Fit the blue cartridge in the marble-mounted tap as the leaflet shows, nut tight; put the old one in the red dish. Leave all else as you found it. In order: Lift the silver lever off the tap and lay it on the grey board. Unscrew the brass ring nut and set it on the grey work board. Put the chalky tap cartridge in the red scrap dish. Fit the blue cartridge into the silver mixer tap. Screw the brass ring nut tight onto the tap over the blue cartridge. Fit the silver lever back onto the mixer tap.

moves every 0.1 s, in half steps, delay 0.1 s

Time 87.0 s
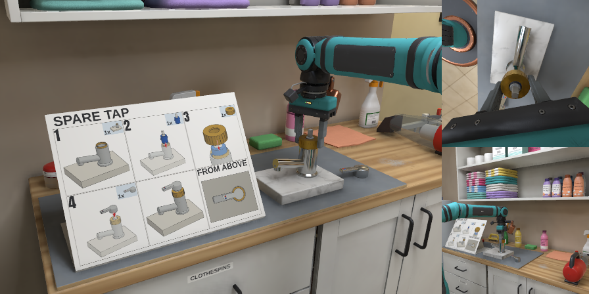C520 R559590499500600500435500576052

R499500497500636500500
R499500497500636500500
R498500498500634500500
R500500498500620500500
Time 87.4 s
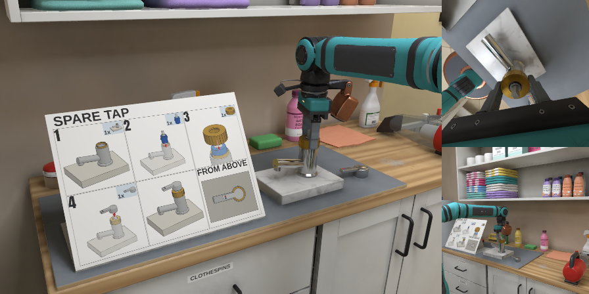C520 R559590499500600500510500599052

R500500498500600500500
R499500498500564500500
R499500498500532500500
hold
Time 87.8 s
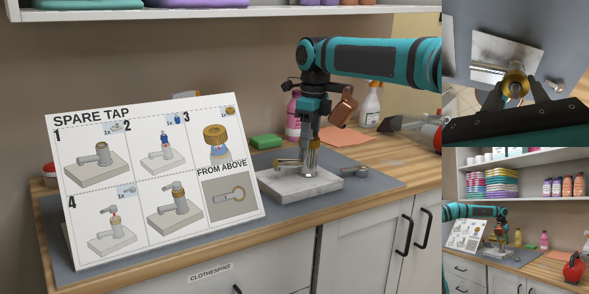C520 R559590499500600500561500579052

hold
hold
R499500498500500500511
hold
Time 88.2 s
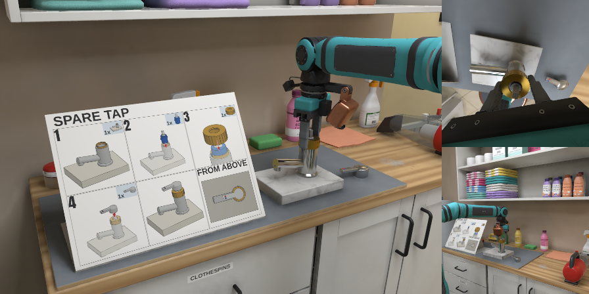C520 R559590499500600500562500578053

hold
hold
R502496499500482500500
R502496499500456500500
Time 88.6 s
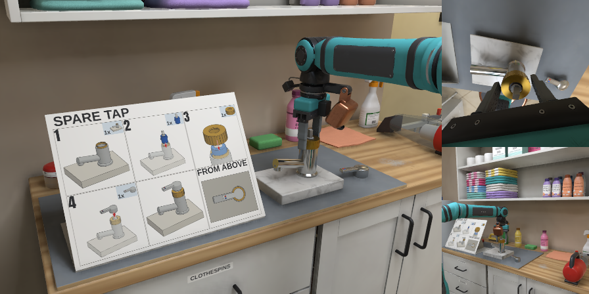C520 R558591499500600500561500579063

R502496499500422500500
R501498497500392500500
R501498497500374500500
R501498497500366500500
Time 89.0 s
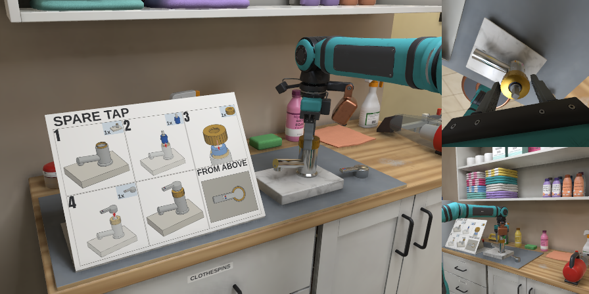C520 R558590499500600499510501599063

R502498498502364500500
R500498498502364500500
R501498498502364501500
R501498498500364500500
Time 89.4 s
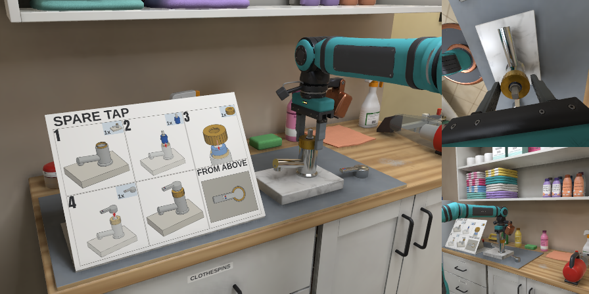C520 R558590499500600500436500576063

R501498498500364500500
R502496499500364500500
R501496497501366502500
R501496498501366502500
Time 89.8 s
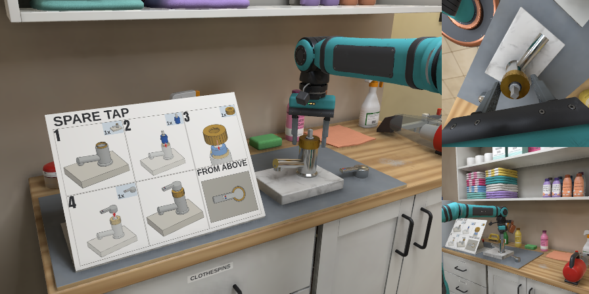C520 R559590499500600500400500506063

R500498498500364502500
R500498498500364500500
R501498498500364500500
R501498498500364500500
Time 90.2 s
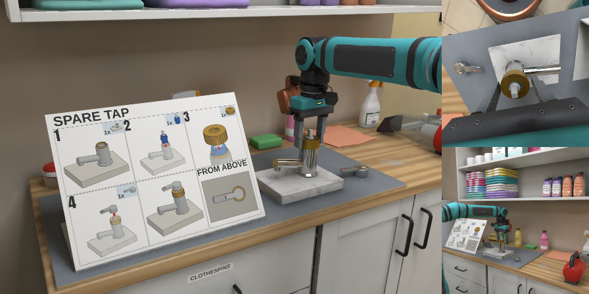C520 R558590499500600500426500433063

R501498499500364500500
R502498499500364500500
R502498499500364500500
R501498498500364500500
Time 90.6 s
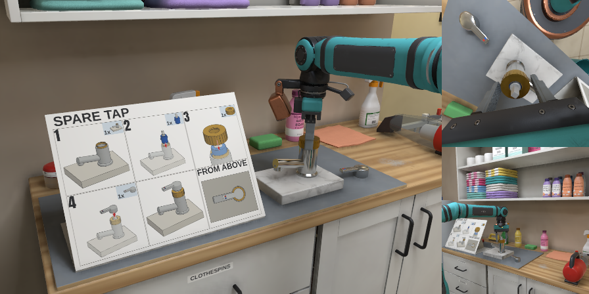C520 R559590499500600500498500400063

R500498498500364500500
R500498498500364500500
R500498500500374500500
R501498498500388500500
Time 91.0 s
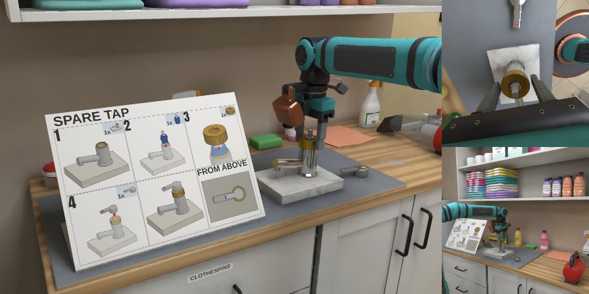C520 R559590499500600500570500429063

R501498499500418500500
R500496497500452500500
hold
hold
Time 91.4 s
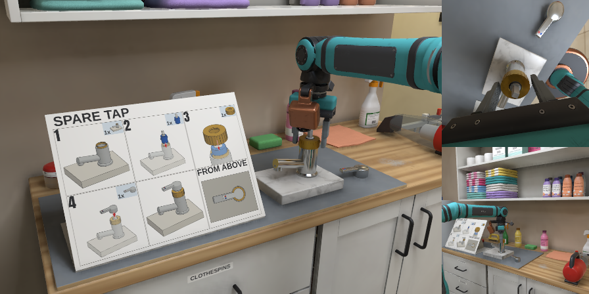C520 R559590499500600500591500459063

hold
R502498499500502500460
R502498499500502500460
R502498499500500500460
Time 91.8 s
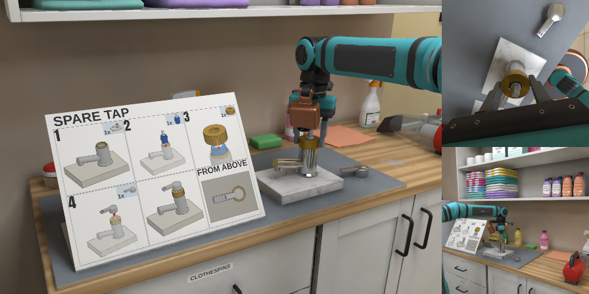C520 R559590499500600500591500459052

R499498498500500500490
R499498498500506500490
R499500498500538500490
R499500498500574500500
R499500498500610500500
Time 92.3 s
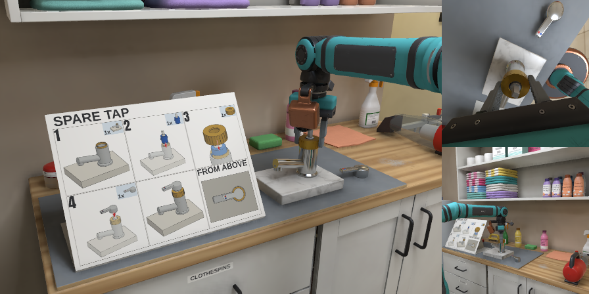C520 R559590499500600500586500449052

R500500500500628500500
R501500499500638500500
R501500498500640500500
R501500498500640500500
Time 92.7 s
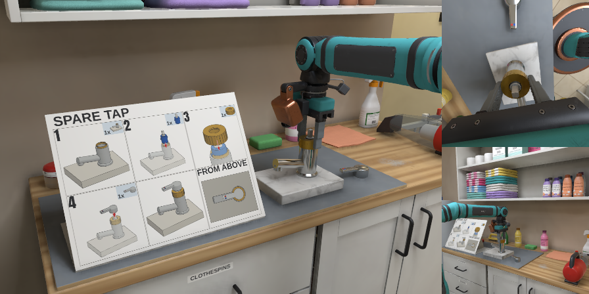C520 R559590499500600500529500404052

R500500498500640500500
R500500498500642500500
R500500498500642500500
R499500498500640500500
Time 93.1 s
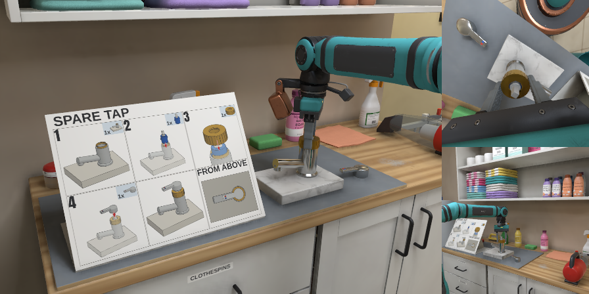C520 R559590499500600500449500414052

R499500498500640500500
R501500498500640500500
R501500498500640500500
R501500498500640500500
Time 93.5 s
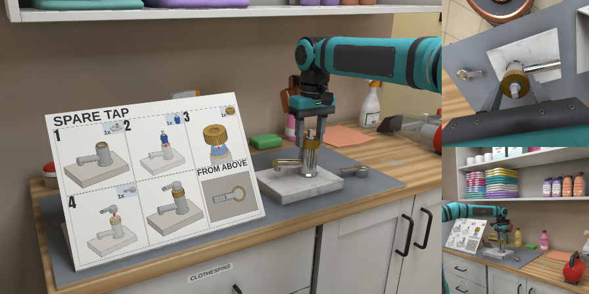C520 R559590499500600500402500480052

R500500498500640500500
R500500498500640500500
R499500498500640500500
R499500498500640500500
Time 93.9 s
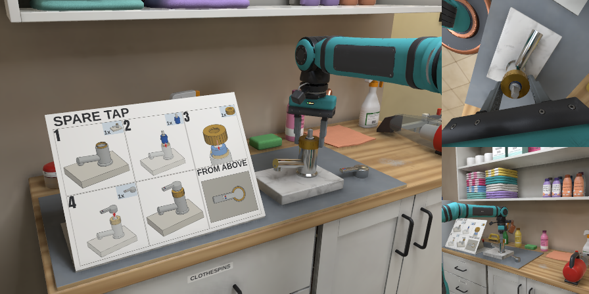C520 R559590499500600500419500559052

R499500499500640500500
R501500498500640500500
R501500498500640500500
R500500498500632500500
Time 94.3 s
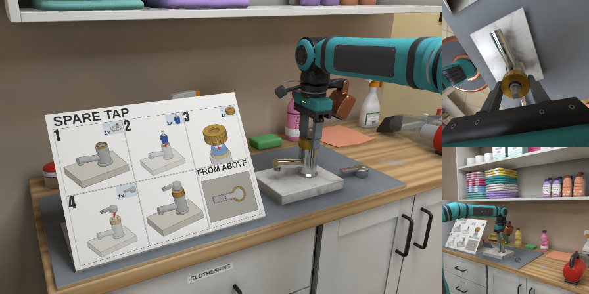C520 R559590499500600500488500599052

R500500498500616500500
R500500498500578500500
R499500498500544500500
hold
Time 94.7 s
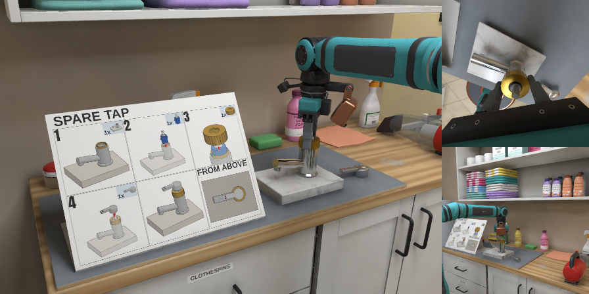C520 R559590499500600500546500589052

hold
hold
R501500497500518500500
R501500497500534500500
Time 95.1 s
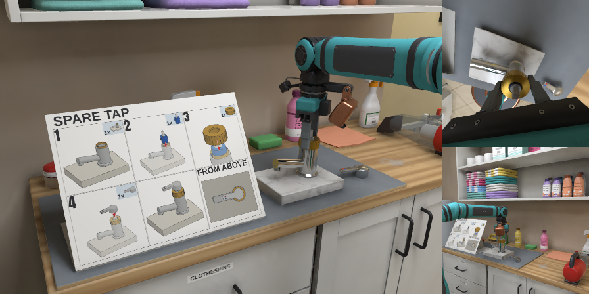C520 R558590499500600500550500587052

R501500497500548500500
R501500497500548500500
R502500499500534500500
R501498499500518500500
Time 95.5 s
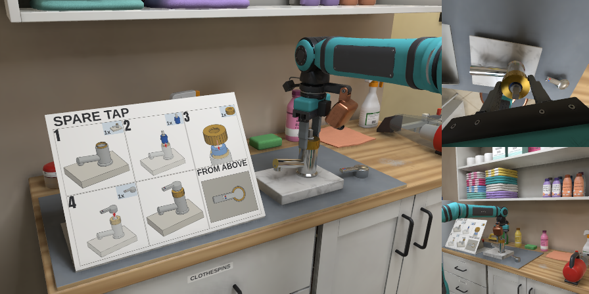C520 R558591499500600500569500572052

hold
hold
hold
R500496497500502500500
R500494497500500500500
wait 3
R501494499500500500519
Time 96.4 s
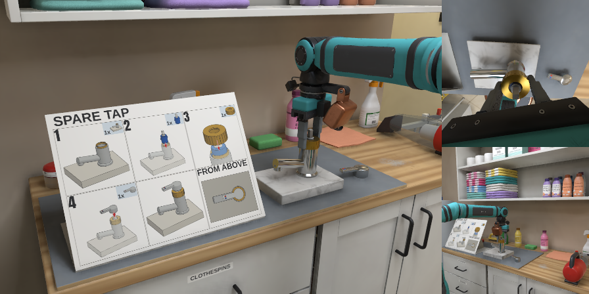C520 R559591499500600500572500570052

hold
hold
hold
R500488497
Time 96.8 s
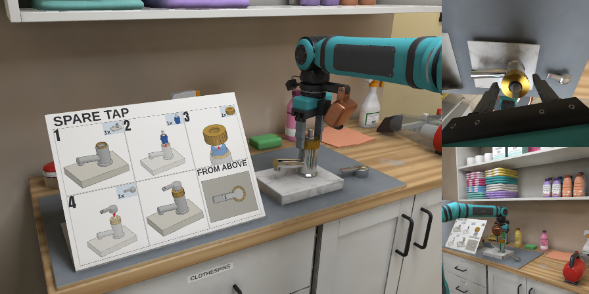C520 R559590499500600500572500570071

R500470497
R510456498500492500500
R527454501500480500500
R555468504500460500500
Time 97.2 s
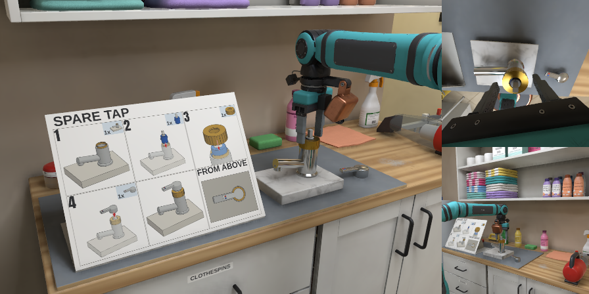C520 R560584499500600500569500573071

R583490509500440500500
R602518519500426500500
R606548526500422500500
R604570533500424500495
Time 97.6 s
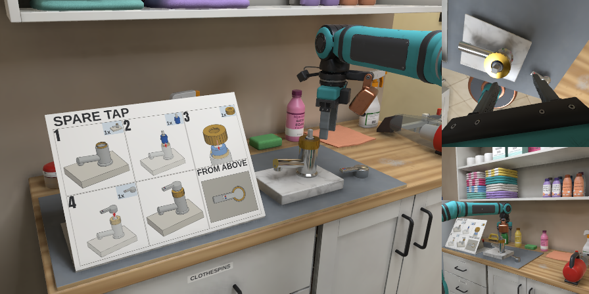C520 R575586502500600499536501593071

R598582537502428499500
R595586537502430499500
R589586537502434498500
R578576532502442498500
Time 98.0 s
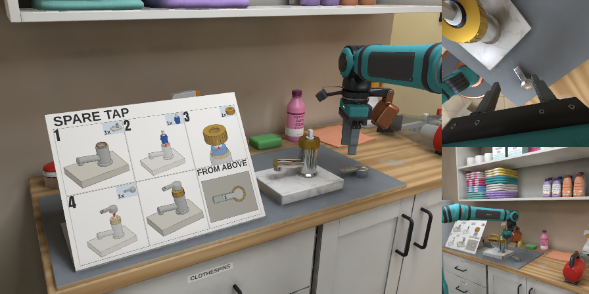C520 R591600508499600499495501600066

R561562525502454498500
R541540514502470498500
R521520506
hold
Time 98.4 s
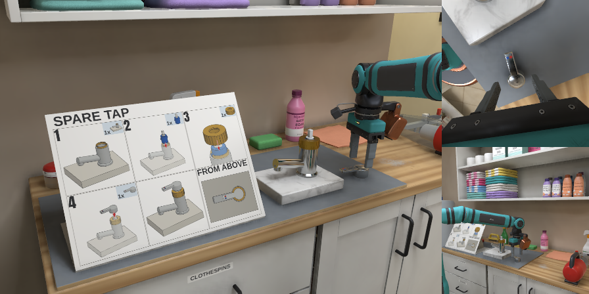C520 R599609512500600500474500596066

hold
R501498498500500500500
hold
hold
hold
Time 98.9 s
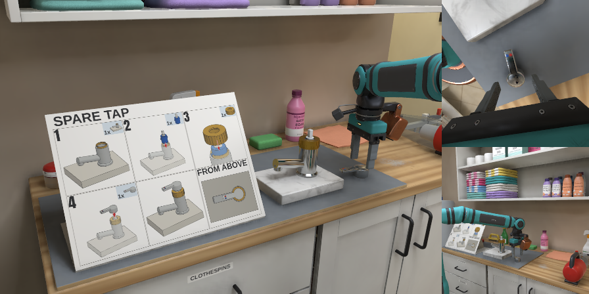C520 R600609512500600500473500596066

R501510498
R500522500500498500500
R500532500
R501534498
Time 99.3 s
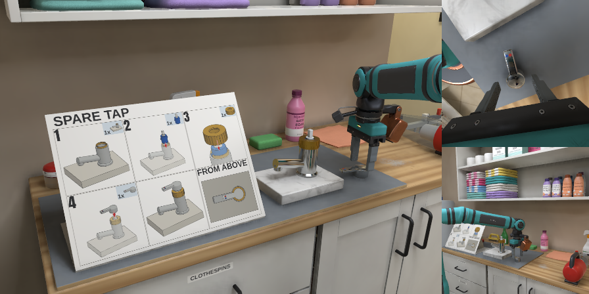C520 R600612512500600500473500596066

R501530498500498500500
R501524498
R501516498
hold
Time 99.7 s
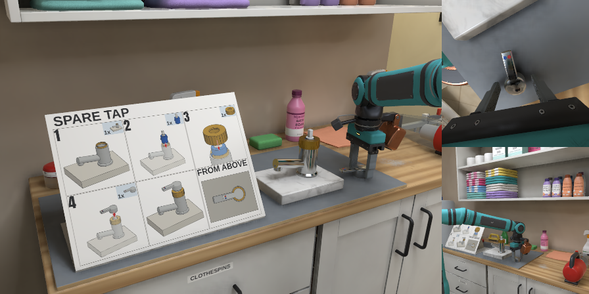C520 R600617512500600499472501596066

hold
hold
R501498498500500500460
R501498498500500500460
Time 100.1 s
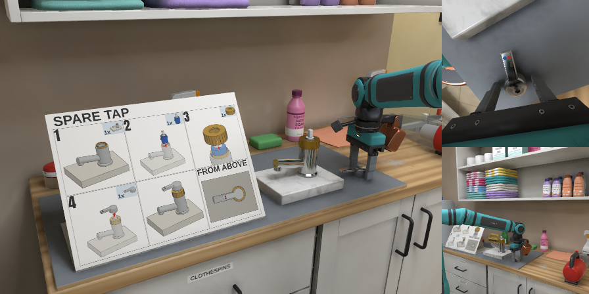C520 R600617512500600499472500596053

R501498498500500500460
R499498498500500500490
R499494498502500501490
R499478498500500500490
R495456496
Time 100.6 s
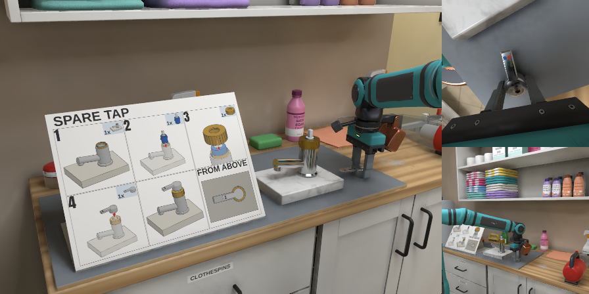C520 R600617512500600500472500596041

R481430494500498500500
R461410491500496500500
R442396485500492500500
R428390482500492500500
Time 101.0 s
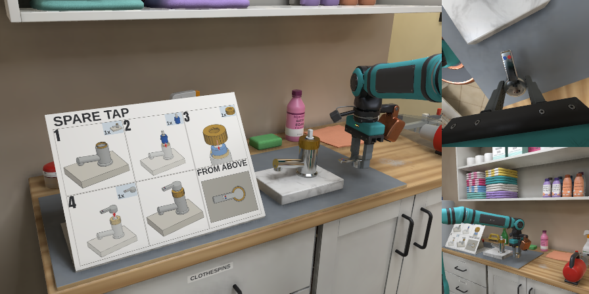C520 R596606511500600500470500596041

R421390479500490500500
R417392477500490500500
R410400471499488502500
R404410465499486502500
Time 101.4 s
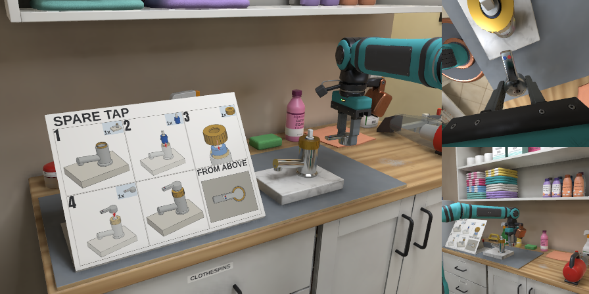C520 R583587508501600500465500594041

R395430460499484502500
R394452457499484502500
R408476462499486502500
R430492470499490502500
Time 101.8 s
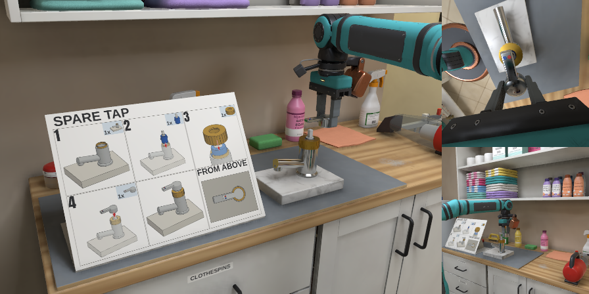C520 R565576502501600500457500590041

R460500481499494502500
hold
R496500495
hold
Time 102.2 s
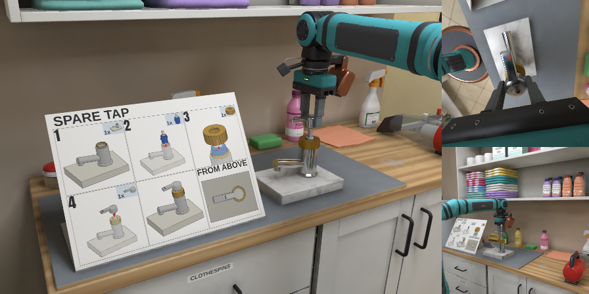C520 R558576499500600500454500589041

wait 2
R503504499
R504510497
R504514497
R502514496500498500500
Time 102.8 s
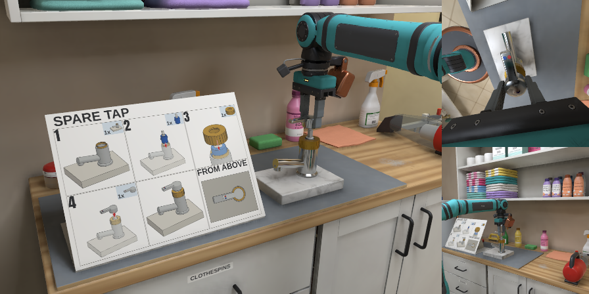C520 R559577499500600500454500589041

R501514498
R501514498
hold
R501504498
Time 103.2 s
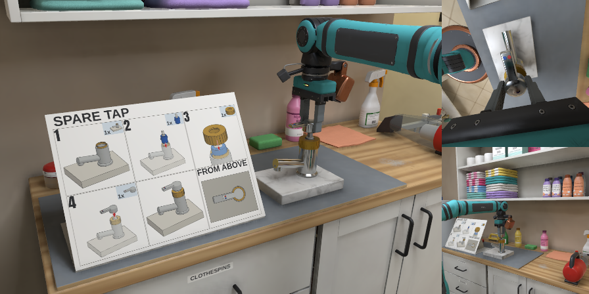C520 R559580499500600499453501588041

hold
hold
hold
R501504498
R501510498
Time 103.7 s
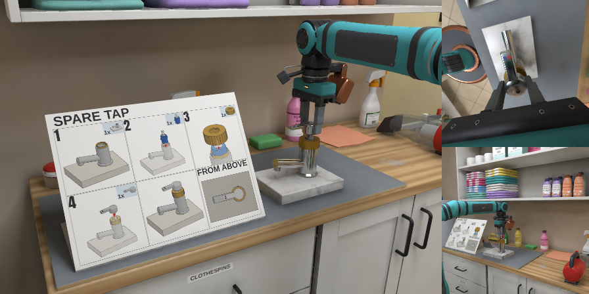C520 R559581499500600500453500588041

R501516498
R501516498
hold
hold
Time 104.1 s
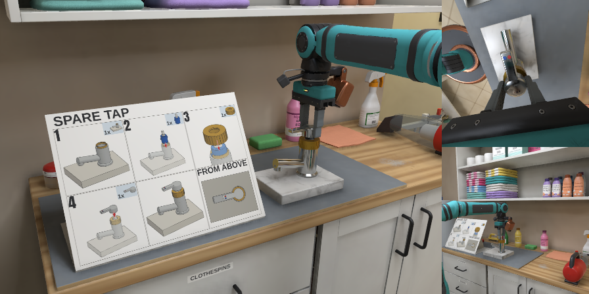C520 R559583499500600500453500588041

hold
R499504497500500500519
hold
R501504498
hold
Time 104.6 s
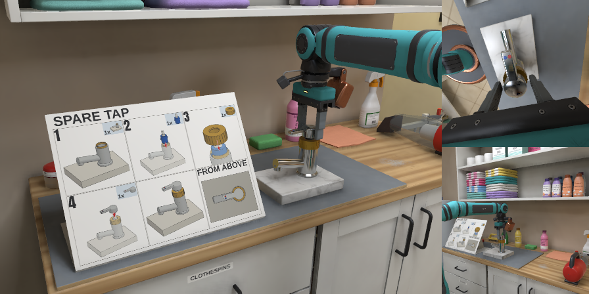C520 R558584499500600500453500588060

R501488498
R501474498
R501454498
R502438496
